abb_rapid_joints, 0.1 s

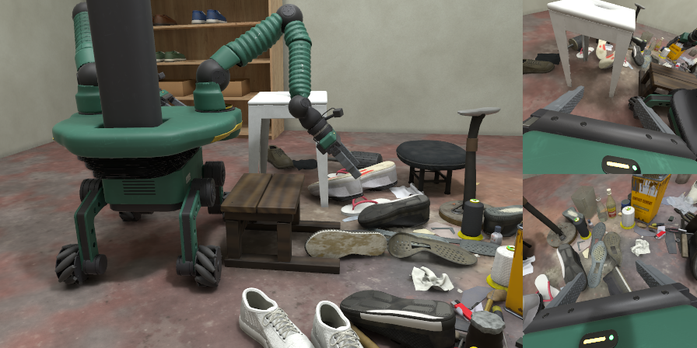R joints 62 52 -42 136 -28 -49 -135, -17 -648 290, -6 -66 -75, -100 9 0, 110. L joints 30 42 32 116 52 44 41, 448 3 392, 0 -81 -58, -100 1 -1, 110. Torso joints 79. Base. Camera -1319 -466 687, 95 8 -30, 8 -100 -3
T_ROB_R: MoveAbsJ [62.0,52.2,-42.0,135.9,-28.2,-48.6,-135.3], vmax, fine, tool0;
T_ROB_R: g_MoveTo 110.0;
T_ROB_L: MoveAbsJ [29.7,42.1,32.1,116.2,52.5,44.3,40.9], vmax, fine, tool0;
T_ROB_L: g_MoveTo 110.0;
Set_torso [79.2];
Set_base [0.0,0.0,0.0];

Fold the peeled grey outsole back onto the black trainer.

T_ROB_R: MoveAbsJ [61.8,51.6,-42.3,136.0,-28.6,-48.2,-135.2], vmax, fine, tool0;
T_ROB_L: MoveAbsJ [29.8,39.4,32.3,116.3,52.3,46.2,43.0], vmax, fine, tool0;
Set_torso [61.7];
Set_base [0.1,-0.1,0.0];
